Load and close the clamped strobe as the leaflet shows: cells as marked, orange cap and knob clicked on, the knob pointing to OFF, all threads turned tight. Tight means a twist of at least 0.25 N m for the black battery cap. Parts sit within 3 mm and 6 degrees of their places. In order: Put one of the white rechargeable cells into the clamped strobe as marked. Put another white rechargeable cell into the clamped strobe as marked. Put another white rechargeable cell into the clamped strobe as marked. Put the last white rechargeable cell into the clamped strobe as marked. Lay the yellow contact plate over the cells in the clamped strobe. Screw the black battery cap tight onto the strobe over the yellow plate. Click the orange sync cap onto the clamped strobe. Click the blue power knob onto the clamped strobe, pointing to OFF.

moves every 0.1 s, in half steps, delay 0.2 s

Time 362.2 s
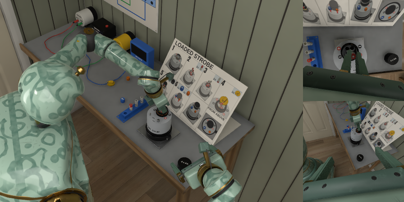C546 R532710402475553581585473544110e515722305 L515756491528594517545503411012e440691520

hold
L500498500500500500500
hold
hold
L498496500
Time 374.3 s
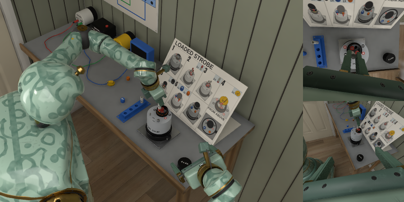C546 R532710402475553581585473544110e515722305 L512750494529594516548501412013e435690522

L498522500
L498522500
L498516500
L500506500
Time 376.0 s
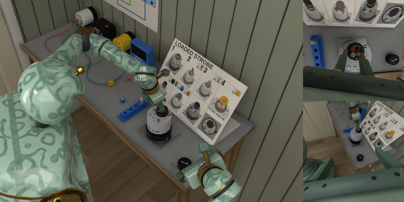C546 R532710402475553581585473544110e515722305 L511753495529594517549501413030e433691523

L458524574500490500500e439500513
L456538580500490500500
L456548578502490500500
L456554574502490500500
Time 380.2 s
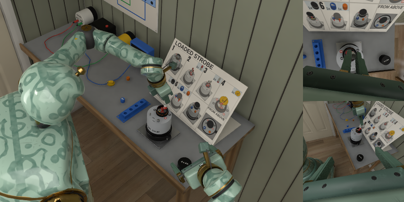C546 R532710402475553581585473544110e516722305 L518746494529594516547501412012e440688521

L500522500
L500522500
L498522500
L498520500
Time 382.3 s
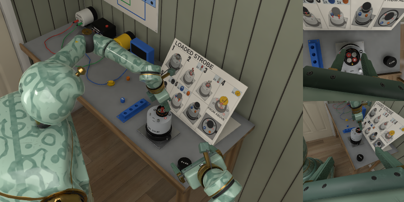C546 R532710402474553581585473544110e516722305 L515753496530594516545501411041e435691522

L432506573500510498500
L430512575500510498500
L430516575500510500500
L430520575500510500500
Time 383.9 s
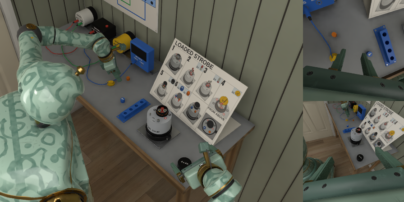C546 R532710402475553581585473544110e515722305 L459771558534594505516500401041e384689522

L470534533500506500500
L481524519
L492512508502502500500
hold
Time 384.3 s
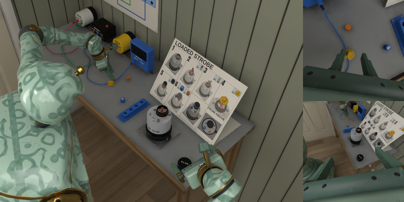C546 R532710402475553581585473544110e515722305 L451778566535594503511499401041e386690523

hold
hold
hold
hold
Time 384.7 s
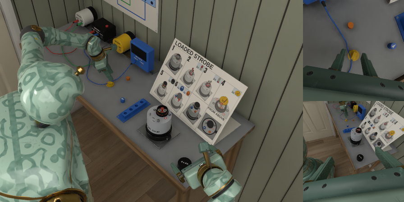C546 R532710402475553581585473544110e515722305 L451779567535594504510500401041e386690523

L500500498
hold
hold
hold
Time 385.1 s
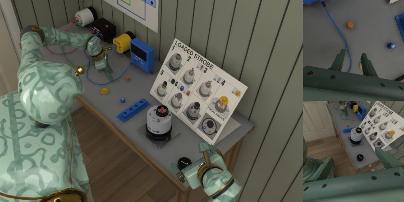C546 R532710402475553581585473544110e515722305 L451779567535594504510500401041e386690523

L493494482500502500489
L486494463500504502500
L478504447500504502500
Re500500500 L475518441500504502500e465496486
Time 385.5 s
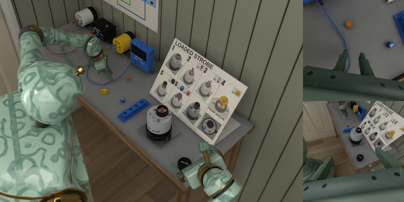C546 R532710402475553581585473544110e515722305 L449779563534594503509500400030e383689522

L477530445500506502500
L484534455
L489538473
L496532490
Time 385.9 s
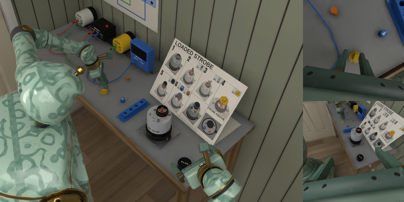C546 R532710402475553581585473544110e515722305 L445784552533594502506501400030e378689520

L498520498
hold
hold
hold
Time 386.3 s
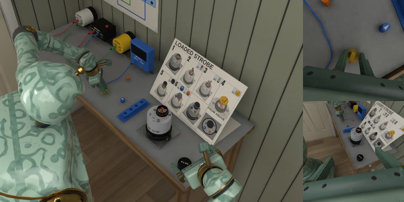C546 R532710402475553581585473544110e515722305 L444789551533594502505500400030e380690521

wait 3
L500498500
hold
hold
L494500502500502500500
L490500504
hold
hold
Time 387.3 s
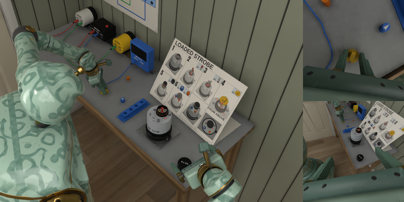C546 R532710402475553581585473544110e515722305 L444789551533594502505500400030e380689521

hold
L500498498500502500470
hold
hold
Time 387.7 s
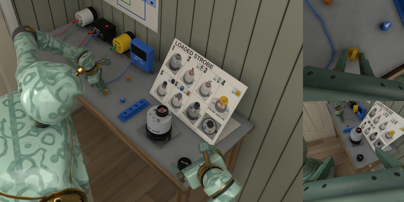C546 R532710402475553581585473544110e515722305 L443789551533594501504500400028e379689521

hold
L502488498500498500500
L508470492500494500500
L521454481500490500500
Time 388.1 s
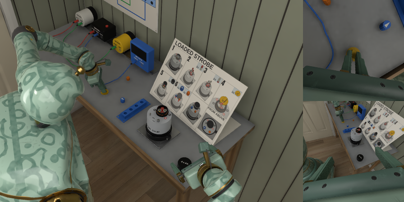C546 R532710402475553581585473544110e515722305 L443788551533594501504500400011e379689520

L540448466500486500500
L554446455500482500500
L565448447500480500500
L571448443500478500500
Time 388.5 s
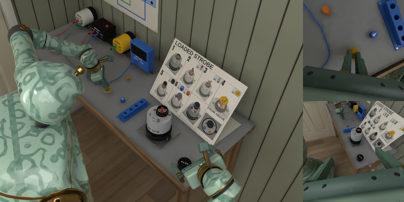C546 R532710402475553581585473544110e515722305 L451778545533594505514500401011e376687519

L573450441500478500500
L573452439500478500500
L573454439500478500500
L575456439500478500500
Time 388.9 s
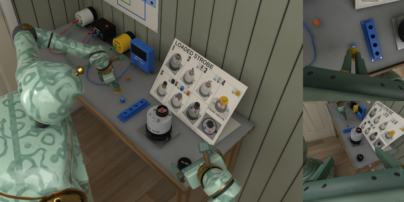C546 R532710402475553581585473544110e515722305 L467767532532594511530501405011e382688522

L575458439500478500500
L575460437500478500500
L575462437498478500500e591502514
L577464438500478500500
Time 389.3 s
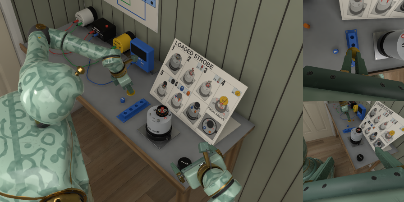C546 R532710402475553581585473544110e515722305 L483758519530594516545501411011e397691526

L577464438500478500500
L577470436500480502500
L575476437500480502500
L571484441500480500500
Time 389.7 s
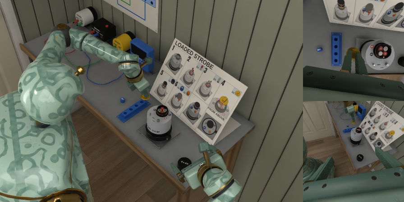C546 R532710402475553581585473544110e515722305 L499751506526594520559501419011e420691526

L562494449500484498500
L546508462500488498500
L525522477500492500500
L510522490500494500500
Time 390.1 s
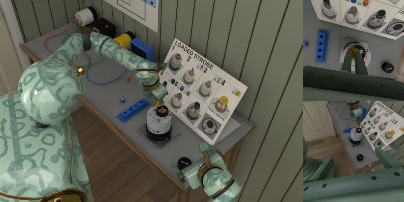C546 R532710402475553581585473544110e515722305 L513750495524594524568501427011e439691521

L502512498
hold
hold
hold
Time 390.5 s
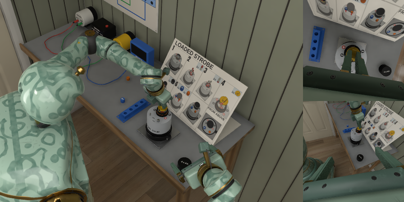C546 R532710402475553581585473544110e515722305 L514753494523594524570501429011e441693519

L498500498
L498504498
L498508498
L498508500
L500508500
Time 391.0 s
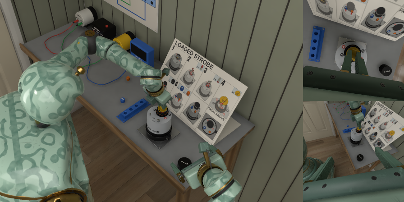C546 R532710402475553581585473544110e515722305 L514754493523594524570501429011e441694519

L500508500
L500508500
L498504500
hold
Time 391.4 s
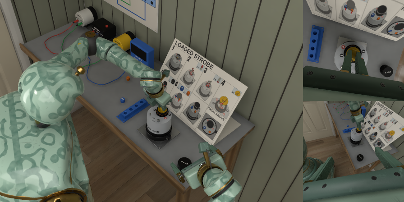C546 R532710402475553581585473544110e515722305 L514756494523594524570501429011e441695519

hold
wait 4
L500500500500502500540
L500498500500502500540
L500498500500500500540
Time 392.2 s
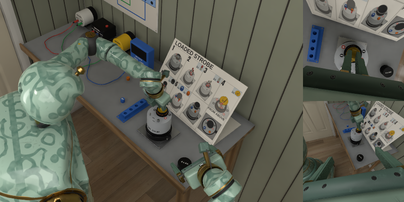C546 R532710402475553581585473544110e515722305 L514756494523594524570501429014e441695519

L498498500500500500533
hold
hold
hold
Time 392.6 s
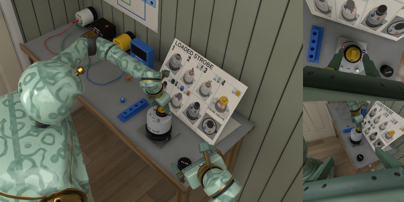C546 R532710402475553581585473544110e515722305 L514756494523594524570501428075e441695519

hold
L500498498
L500494498
L500484496498494502500
L502466490496486502500
L513460473494476504500
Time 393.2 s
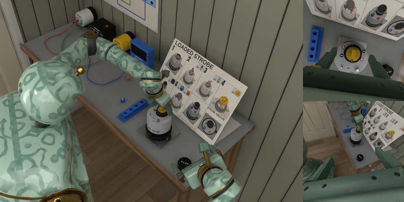C546 R532710402475553581585473544110e515722305 L514756493523594524570501428084e442694519

L527474445492462508500
L538494422490452510500
L545514406486444507500
L545530402484442507500
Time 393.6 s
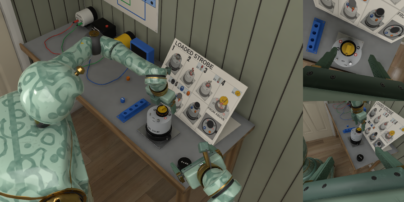C546 R532710402475553581585473544110e515722305 L518749485514596523584501446084e454692512

L545540402484440505500
L545548406482440503500
L544556410482440499500
L538562420484442497500e535546436
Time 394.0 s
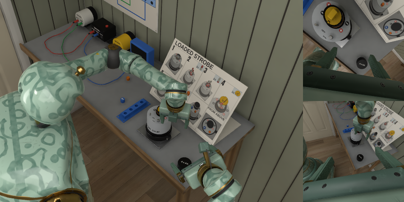C546 R532710402475553581585473544110e515722305 L528756465501599516599501486084e470700496

L533564432484448497500e525542445
L526560449486456495500
L516554469490464496500
L507540486494476496500
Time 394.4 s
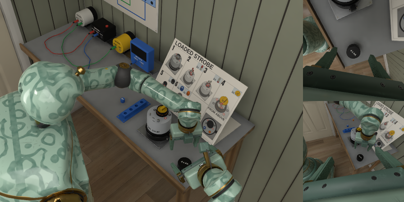C546 R532710402475553581585473544110e515722305 L535770448498600504596501526084e475710484

L502520496496488496500
hold
hold
L500516500500502500489
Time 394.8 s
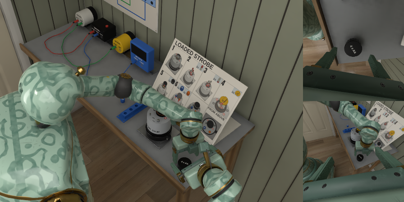C546 R532710402475553581585473544110e515722305 L537777445500600500591500541084e475715482

L500534500
L498544500e498512490
L498544500e498510492
L498538500
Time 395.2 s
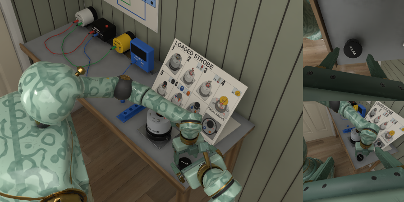C546 R532710402475553581585473544110e515722305 L537781445500600500592500540073e474717480

L498530500
L500514500
hold
hold
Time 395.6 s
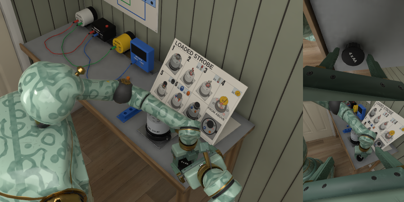C546 R532710402475553581585473544110e515722305 L537789445500600500592500540073e474719479

hold
hold
L498500500500500500472
hold
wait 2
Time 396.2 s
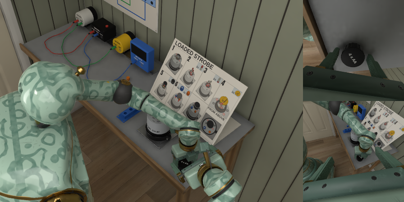C546 R532710402475553581585473544110e515722305 L536789445500600500592500540057e474719479

L500486502500496500500
L498464506500488500500
L491442516500476500500
L482428533500466500500
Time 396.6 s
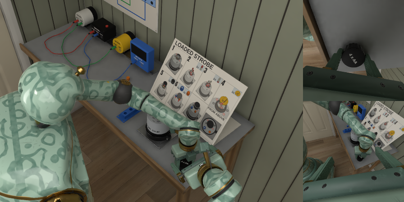C546 R532710402475553581585473544110e515722305 L536787446500600500591500542056e474718480

L476422549500456500500
L469420563502450502500
L465422572502448502500
L462426576500446502500
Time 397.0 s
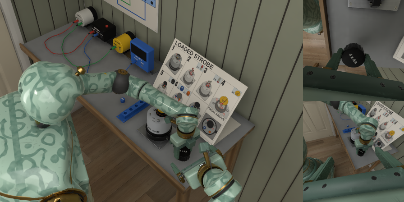C546 R532710402474553581585473544110e515722305 L533772453501600500576499565056e470711492

L460430578500446502500
L458434582500446502500
L458440584502446502500
L458448586502448502500
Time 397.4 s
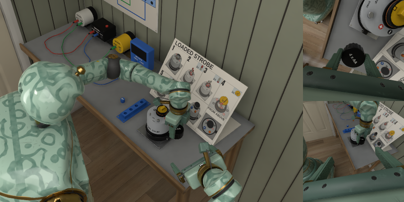C546 R532710402474553581585473544110e515722305 L525757469501600501545499589056e460705505

L460460582500452502500
L462476574500458502500
L471500557500466502500
L484520533502476500500
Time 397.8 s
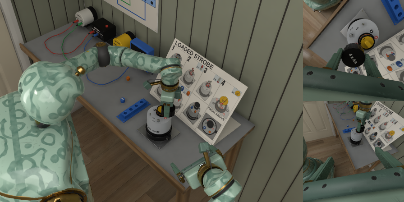C546 R532710402475553581585473544110e515722305 L517747487500600501510499599056e449701514

L493524514502486500500
hold
L500502500
hold
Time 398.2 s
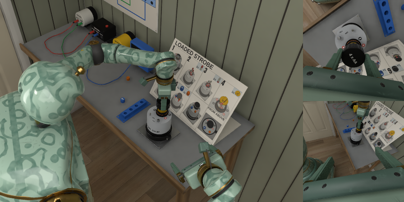C546 R532710402475553581585473544110e515722305 L514751493499600502495498600056e446703515

hold
L498510498
L496520498498500498500
L496522498
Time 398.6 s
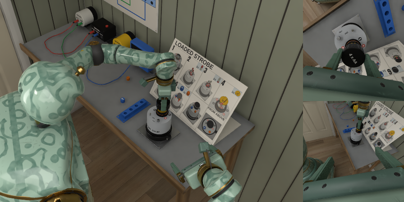C546 R532710402475553581585473544110e515722305 L514751493499600502495498600056e446704515

L496520500
L498516500
L500514500
L500510500
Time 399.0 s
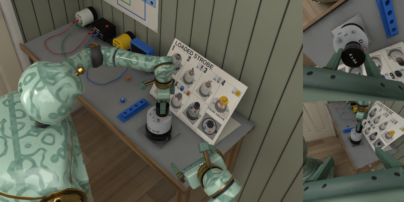C546 R532710402475553581585473544110e515722305 L513756493500600501495499600056e445707515

L498508500
hold
hold
hold
Le502516494
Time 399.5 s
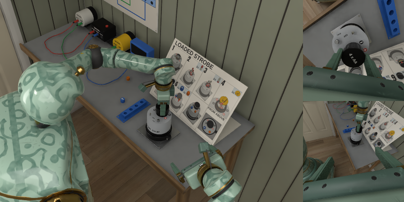C546 R532710402475553581585473544110e515722305 L513757493500600501495499600056e445707515

Le500530490
L500502502e501536486
L500502502500512500500e502524490
L500502502502552500500
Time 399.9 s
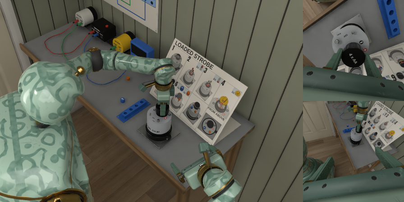C546 R532710402475553581585473544110e515722305 L513758493500600501495499600056e445712513

L500502502502588500500
L500502502502606500500e499466512
L500504502502608500500
L498504502502608498500
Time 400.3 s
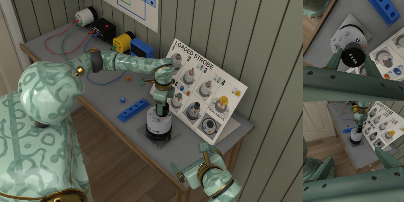C546 R532710402475553581585473544110e515722305 L513758493500600500547500588056e445709514

L498504500502608498500
L498504500502608498500
L498504500502608498500
L498504500502606498500
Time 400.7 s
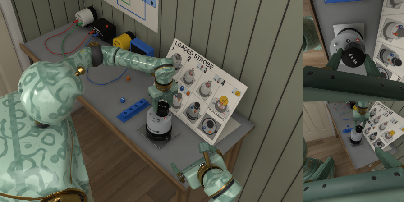C546 R532710402475553581585473544110e515722305 L513758493499600500596501528056e445704516

L498504500500608498500
L498504500500608498500
L498504500500606496500
L498504500500606498500
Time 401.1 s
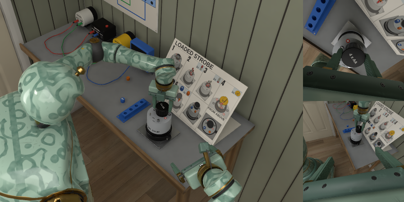C546 R532710402475553581585473544110e515722305 L514758493499600501588501452056e446699516

L498504500498608498500
L498504500498608498500
L498504500498608498500
L498504500498608498500
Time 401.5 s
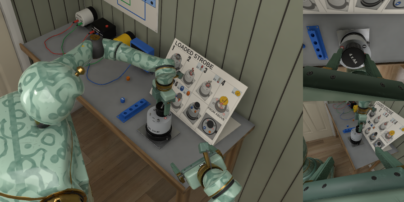C546 R532710401475553581585473544110e515722305 L514758493499600501528502404056e447695517

L498504500498608498500
L498504500498606500500
L498504500498606500500
L498504500498608500500
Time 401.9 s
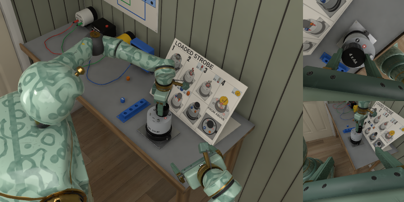C546 R532710402475553581585473544110e515722305 L514758493500600502452501412056e447692517

L498506500498608500500
L498506500498608500500
L498506498498608500500
L498506498500608500500
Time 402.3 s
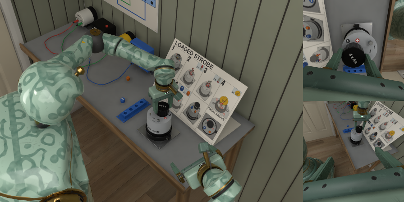C546 R532710402475553581585473544110e515722305 L514758493500600501404500472056e447689517

L498506498500608500500
L498506498500608502500
L498506498500608500500
L498506498500608500500
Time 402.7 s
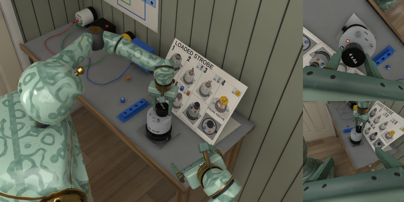C546 R532710402475553581585473544110e515722305 L514758493500600501413499548056e448686516

L498506498500598500500
L498506498500568500500
L498506498500540500500
L498506498500528500500
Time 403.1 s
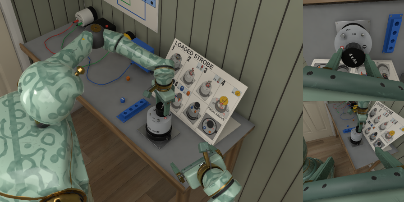C546 R532710402475553581585473544110e515722305 L514758493500600501461499592056e448683516

L498506498500526500500
L498506496500526500500
L498506496500526500500e504484496
L498508490500528500500e517450485
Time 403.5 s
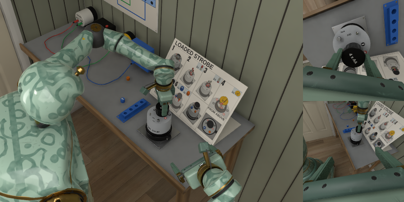C546 R532710402475553581585473544110e515722305 L513758493500600501480499598056e448683516

L494510490500524500500e530412467
L494508494500514500500e525426469
hold
hold
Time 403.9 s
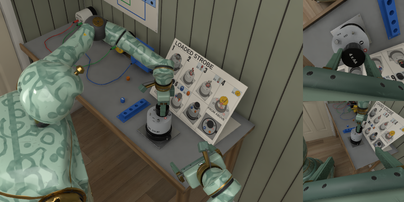C546 R532710402475553581585473544110e515722305 L514757494501600501496499600056e452669511

hold
L500498500500500500500
hold
hold
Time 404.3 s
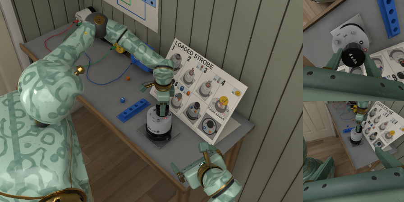C546 R532710402475553581585473544110e515722305 L514757494501600501497499600056e452668511

hold
L500498498500500500510
hold
hold
L498500500
